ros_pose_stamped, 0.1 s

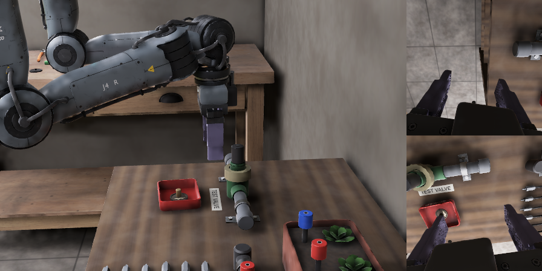R 374 -85 177, 0 0 -100, 4 -100 0, 90. L 403 281 118, 0 0 -100, -20 -98 0, 70. Base. Camera 323 -1072 555, 3 94 -34, 100 -4 -2
right_pose: {position: {x: 0.3737, y: -0.0847, z: 0.1774}, orientation: {x: -1.000, y: -0.019, z: -0.001, w: 0.000}}
right_gripper: {position: 0.0901}
left_pose: {position: {x: 0.4029, y: 0.2815, z: 0.1184}, orientation: {x: 0.995, y: -0.101, z: 0.000, w: 0.001}}
left_gripper: {position: 0.0700}
base: {forward: 0.0000, left: 0.0000, turn_left: 0.000}

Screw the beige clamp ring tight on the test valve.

finished: true
